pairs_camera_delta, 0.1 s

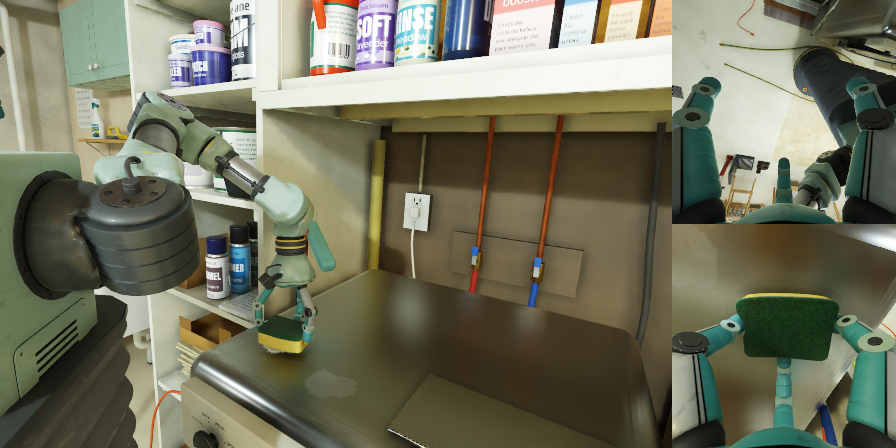R -88 204 717, 0 99 12, -63 -9 77, 67, tips 0 -53 147, 48 29 146, -13 8 147. L -681 -199 618, -3 98 20, 99 0 17, 142, tips 0 82 147, 71 -41 147, -71 -41 147. Camera 1421, 3 -98 -20

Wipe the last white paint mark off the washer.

R: position x=-12 y=+14 z=+12 rotation rx=+0.2 ry=-0.1 rz=+0.3 grip=-15 thumb thumb_x=+0 thumb_y=+3 thumb_z=+0 index index_x=-3 index_y=-3 index_z=+1 middle middle_x=+2 middle_y=-1 middle_z=-1 | L: position x=+0 y=+0 z=+0 rotation rx=+0.1 ry=+0.0 rz=+0.0
